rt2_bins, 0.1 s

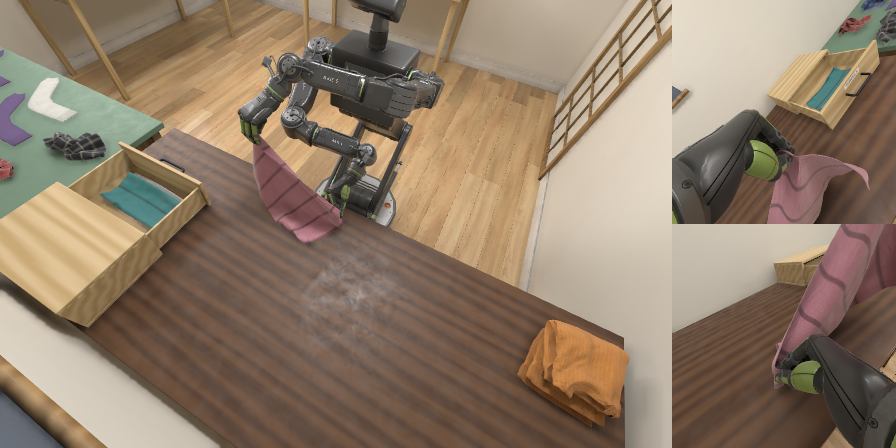R 529 149 70, 62 44 -65, 57 -82 -1, 0, tips 16 46 125, 22 54 127, 4 47 125, -12 47 122, -28 49 110. L 559 -142 288, 17 -8 -98, -89 42 -18, 0, tips 14 -40 121, 21 -47 124, 4 -45 125, -13 -46 122, -27 -48 109. Base. Camera 1072 392 886, -51 -24 -83, -49 87 5

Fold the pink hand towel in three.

0 128 128 128 128 128 128 255 128 128 128 128 128 128 128 128 128 128 128 128 128 128 128 128 128 128 128 128 128 255 128 128 128 128 128 128 128 128 128 128 128 128 128 128 128 128 128 128
